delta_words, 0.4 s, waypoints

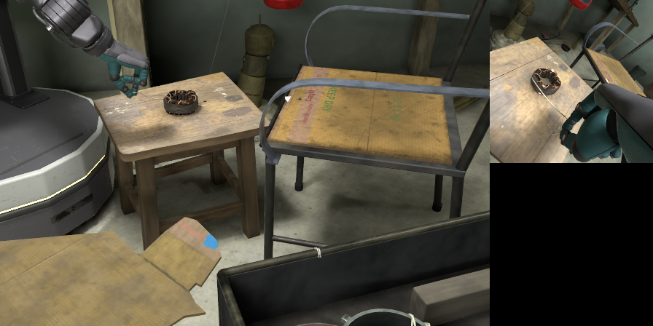R -251 462 1037, -2 100 4, 86 0 52, 0, tips 18 43 120, 21 54 120, 5 29 74, -8 26 70, -17 29 63. Camera 939, 0 53 85, 100 1 0

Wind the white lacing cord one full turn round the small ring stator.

R right 84 down 3 near 6 tipnear 1 cw 10 tipright 1t501507497i500491496m500500501r500500498l501500501
